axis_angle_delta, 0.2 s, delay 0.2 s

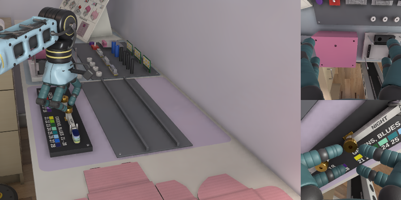R 351 -275 813, 0 -1 -100, -63 -78 1, 21, tips 19 -19 109, 19 18 109, -19 16 108, -19 -16 108. L 498 246 1023, 0 0 -100, 0 -100 0, 112, tips 19 66 131, 19 -66 131, -19 -66 131, -19 66 131. Base. Camera 244 -1046 1216, 38 82 -43, 92 -38 8

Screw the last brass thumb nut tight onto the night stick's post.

right position: -0.2 -0.2 0.0; rotation: 0.00 0.01 1.00 9.2; gripper: 2.0; thumb: 0.0 0.1 0.0; index: 0.0 0.0 0.0; middle: 0.0 0.2 0.0; ring: 0.0 -0.2 0.0
left position: 0.0 0.0 0.0; rotation: -0.93 -0.36 0.00 0.1
base: 0.0 0.0 0.0
